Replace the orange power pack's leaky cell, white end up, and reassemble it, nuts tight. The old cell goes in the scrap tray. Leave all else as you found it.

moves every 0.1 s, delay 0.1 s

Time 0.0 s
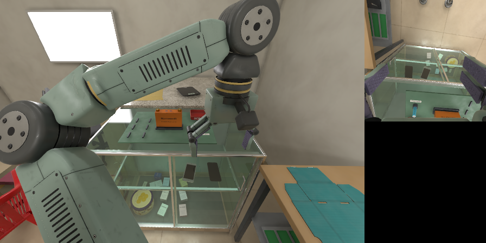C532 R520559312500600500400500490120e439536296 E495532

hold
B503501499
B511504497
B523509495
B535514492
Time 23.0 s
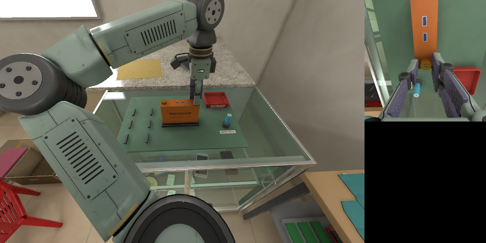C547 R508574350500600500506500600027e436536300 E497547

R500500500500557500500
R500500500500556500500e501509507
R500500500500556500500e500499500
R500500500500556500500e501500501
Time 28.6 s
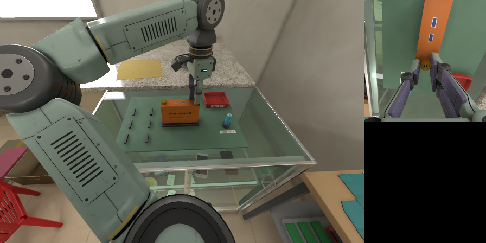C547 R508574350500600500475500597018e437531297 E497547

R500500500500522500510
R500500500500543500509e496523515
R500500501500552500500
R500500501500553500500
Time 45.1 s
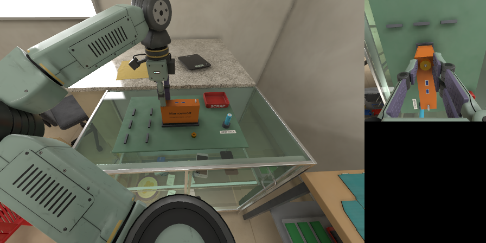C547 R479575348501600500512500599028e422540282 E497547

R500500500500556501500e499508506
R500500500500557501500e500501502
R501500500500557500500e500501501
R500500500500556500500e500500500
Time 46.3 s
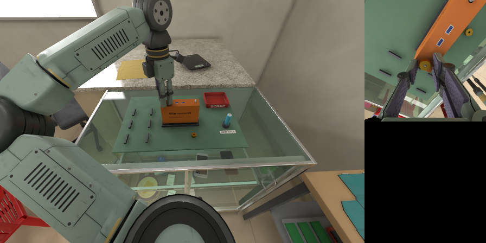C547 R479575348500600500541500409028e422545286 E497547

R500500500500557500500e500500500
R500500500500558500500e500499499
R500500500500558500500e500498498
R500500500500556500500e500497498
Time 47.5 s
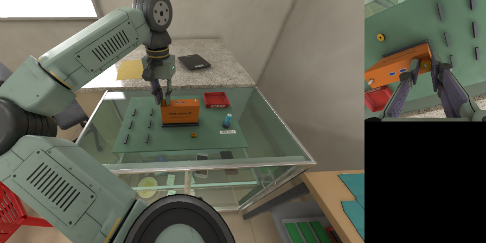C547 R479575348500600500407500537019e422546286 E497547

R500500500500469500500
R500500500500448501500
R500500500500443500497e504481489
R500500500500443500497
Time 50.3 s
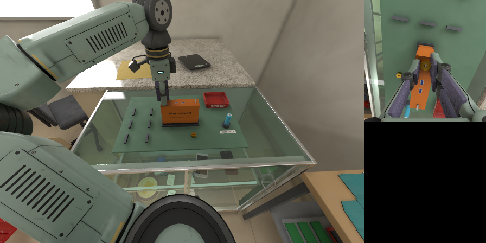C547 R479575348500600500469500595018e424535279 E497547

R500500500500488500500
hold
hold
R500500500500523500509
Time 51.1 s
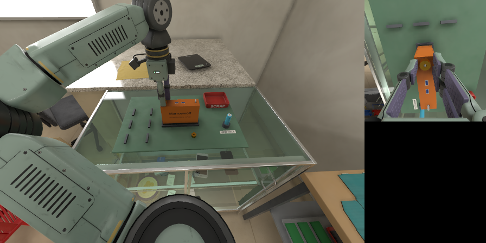C547 R479574348500600500512499599027e423539282 E497547

R500500500500556500500e498510506
R500500500500558500500e500500501
R501500500500557500500e500501501
R500500500500556500500e501500501
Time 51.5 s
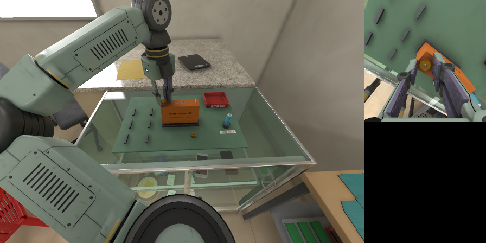C547 R479575348501600500581499558027e422545285 E497547

R500500500500557500500e500500500
R500500499500557500500e500502501
R500500500500558500500e500500500
R500500500500556500500e501496498
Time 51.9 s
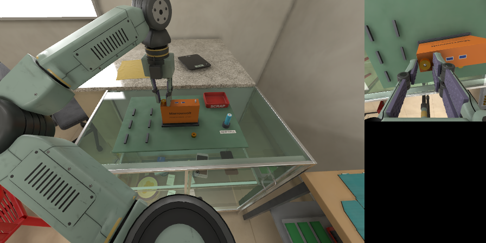C547 R479574348501600499598499480027e422545286 E497547

R500500500500557500500e500498499
R500500500500556500500e500499499
R500500500500557500500e500501501
R500500500500558500500e500501501
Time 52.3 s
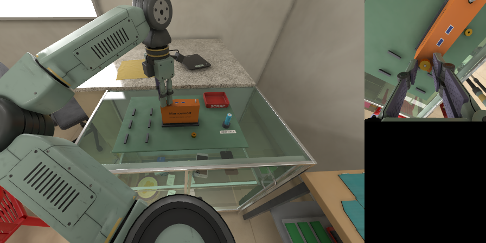C547 R479574348500600499551499414027e422544285 E497547

R500500500500557500500e500500500
R500500500500557500500e499502501
R500500500500557500500e499500499
R500500500500557500500e500496497
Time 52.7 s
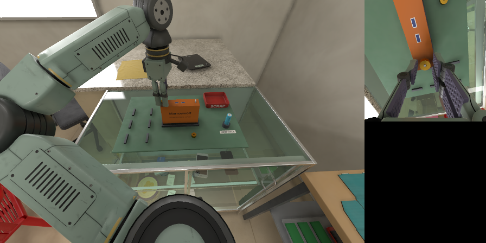C547 R479574348500600499471499404027e422545286 E497547

R500500500500557500500e500499499
R500500500500558500500e500499499
R500500500500557500500e500502501
R500500500500556500500e500501500
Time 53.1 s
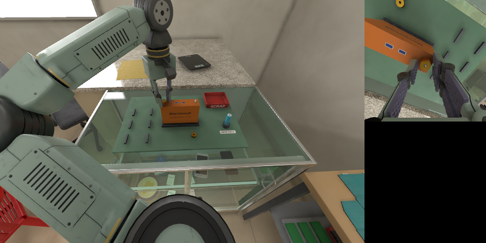C547 R479574348499600500409499458027e422544285 E497547

R500500500500557500488e499508505
R500500500500558500500e499505503
R500500500500550500500e499505503
R500500500500510500500
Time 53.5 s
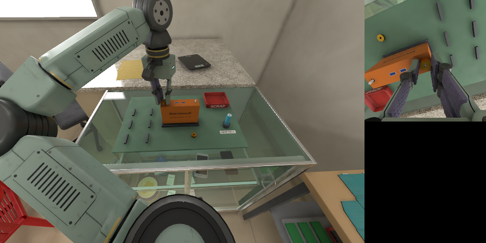C547 R479575348500600500408500538018e421546286 E497547

R500500500500468500500
R500500500500447500500
R500500500500444500500
R500500500500444500500
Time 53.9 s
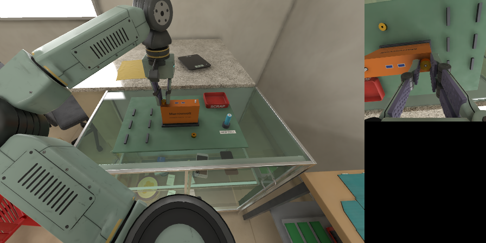C547 R479575348500600500400500495018e422542284 E497547

R500500500500444500500e505484491
R500500500500442500500e502496498
R500500500500442500500e500503502
R500500500500442500500e501499500
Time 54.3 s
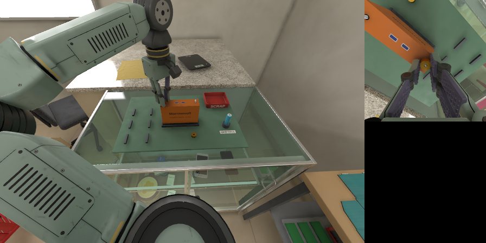C547 R479574348500600500436500424018e424536280 E497547

R500500500500443500500e500499500
R500500500500444500500e499502501
R500500500500444500500e500499499
R500500500500443500500e500500499
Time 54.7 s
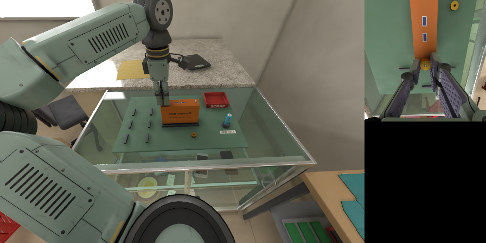C547 R479574348500600500513500401018e424536281 E497547

R500500499500443500500e499503501
R500500500500443499500e499503501
R501500500500444500500e499501500
R501500500500444500500e500500500
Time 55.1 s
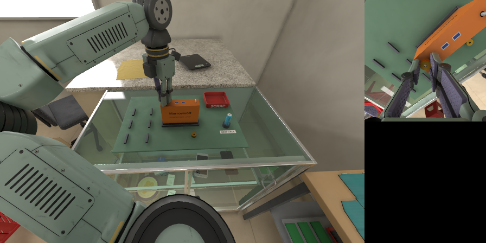C547 R479574348500600500582500443018e424536280 E497547

R501500500500443500500e499500499
R501500500500443500500e499500499
R501500500500444500500e499500499
R501500500500444500500e500500499
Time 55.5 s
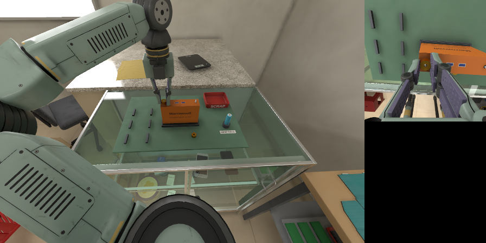C547 R479574348500600500598500522018e424536280 E497547

R501500500500443500500e500500499
R500500500500443500500e500500499
R500500500500443500500e500499499
R500500501500443500500e500500500
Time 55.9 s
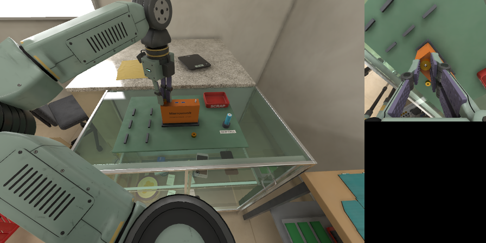C547 R479574348500600500550500587018e424536280 E497547

R500500501500442500500e500500500
R500500500500443500500e501495497
R500500500501446500500
R500500500501466500500
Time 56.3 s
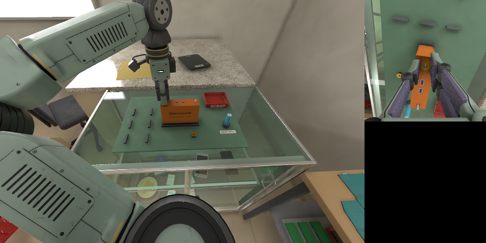C547 R479574348500600500470500595018e424535280 E497547

R500500500500486500500
hold
hold
R500500500500524500509e495514509
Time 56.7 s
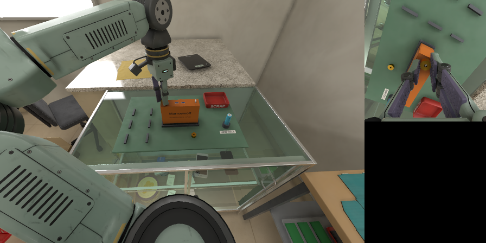C547 R479574348500600500450500587018e425531277 E497547

R500500500500547500500
R500500501500556500500
R500500500500557500500e494527517
R500500500500557500500
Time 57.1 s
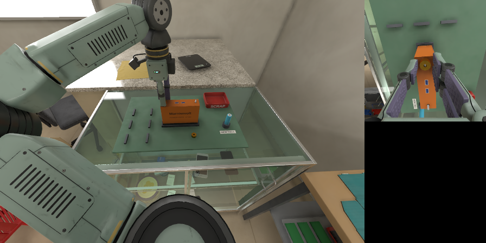C547 R479574348501600500511499599027e423539282 E497547

R500501500500557500500e499512508
R500500500500557501500e501497499
R500499499500556501500e501496499
R500500500500557500500e500500500
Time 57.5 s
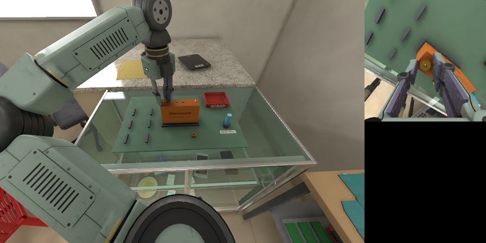C547 R479574348500600500581500558027e422544285 E497547

R500501501500557500500e500500500
R500500500500557500500e500502501
R500500499500556500500e500500500
R500500500500556500500e500501501
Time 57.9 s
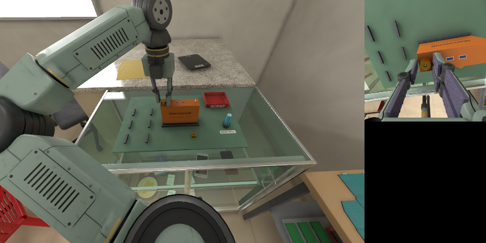C547 R479574348500600500598500478027e422544286 E497547

R500500500500556500500e500500501
R500500500500558500500e501496498
R500500500500557500500e501498499
R500500500500556500500e500500500
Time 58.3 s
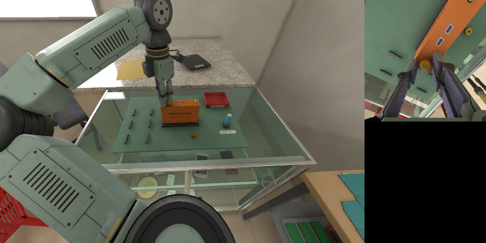C547 R479574348500600500550500414027e422544285 E497547

R500500500500556500500e500500501
R500500500500556500500e500502502
R500500500500557500500e500500500
R500500500500557500500e500501501
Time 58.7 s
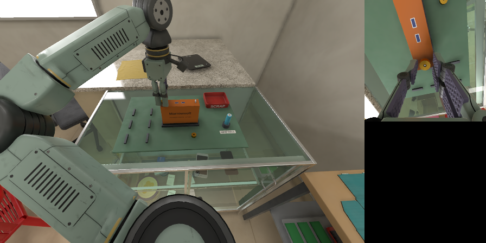C547 R479574348500600500471500404027e422544286 E497547

R500500500500558500500e500500500
R500500500500557500500e500500500
R500500500500556500500e500499499
R500500500500556500500e501498499
